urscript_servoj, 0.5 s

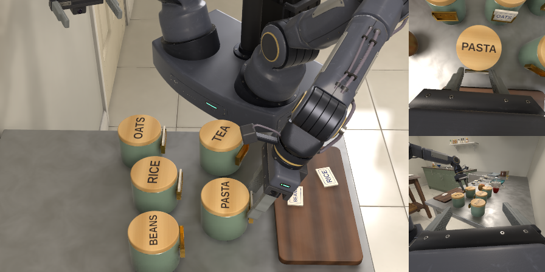R joints 4 8 -4 121 75 68 45, 411 -76 202, 28 95 -11, 96 -27 10, 110. L joints 74 27 56 82 -18 67 112, 459 455 70, 28 -30 -91, -72 -69 0, 55. Torso joints 448. Camera 1056 937 903, -52 -53 -67, -72 70 0
servoj([0.0751, 0.1375, -0.0777, 2.1034, 1.3098, 1.1883, 0.7795]) # right
rq_move(0) # right
servoj([1.2924, 0.4627, 0.9758, 1.4265, -0.3212, 1.1698, 1.9498]) # left
rq_move(127) # left
set_torso([0.448])

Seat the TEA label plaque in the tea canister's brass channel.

servoj([0.0746, 0.1359, -0.0775, 2.1027, 1.3092, 1.1883, 0.7820]) # right
servoj([1.2969, 0.4486, 0.9878, 1.4113, -0.3133, 1.1947, 1.9507]) # left
rq_move(165) # left
